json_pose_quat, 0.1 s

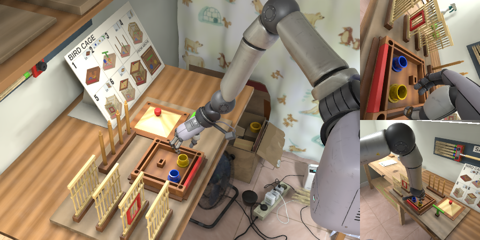R 453 -309 88, 16 -18 -97, 83 56 3, 33, tips 12 17 105, 20 62 105, 5 62 106, -8 34 55. Base. Camera 278 583 1019, 15 -73 -67, -98 -21 0
{"arm": {"position": [0.453, -0.309, 0.088], "rotation": [0.113, 0.466, 0.876, -0.040], "gripper": 0.033, "thumb": [0.012, 0.017, 0.105], "index": [0.020, 0.062, 0.105], "middle": [0.005, 0.062, 0.106], "ring": [-0.008, 0.034, 0.055]}, "base": [0.000, 0.000, 0.000]}

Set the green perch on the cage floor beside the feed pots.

{"arm": {"position": [0.455, -0.340, 0.098], "rotation": [0.086, 0.551, 0.830, -0.030], "gripper": 0.034, "thumb": [0.012, 0.016, 0.105], "index": [0.020, 0.061, 0.105]}}
